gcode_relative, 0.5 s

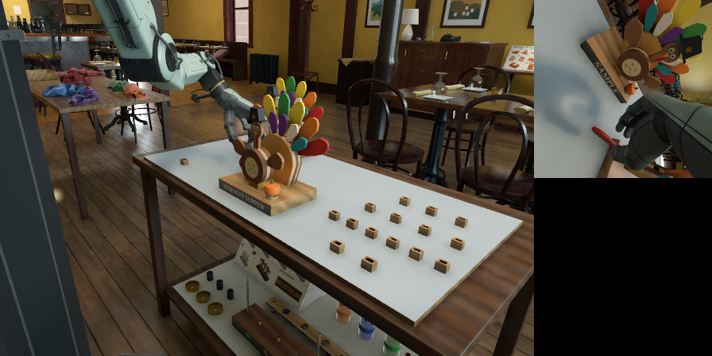R 279 530 96, 15 -54 -83, 85 49 -16, 24, tips 20 34 148, 31 78 150, 8 77 150, -13 49 80. Base. Camera 370 -538 420, -2 93 -38, 100 2 1

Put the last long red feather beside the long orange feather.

G91 G1 X1.5 Y0.4 Z-29.1 A-0.4 B-0.6 C0.0 S20.1
M100 (thumb) -0.1 -0.2 0.0
M100 (index) 0.0 -0.9 -1.0
M100 (middle) 1.0 -0.7 0.0
M100 (ring) 0.0 -0.4 0.6
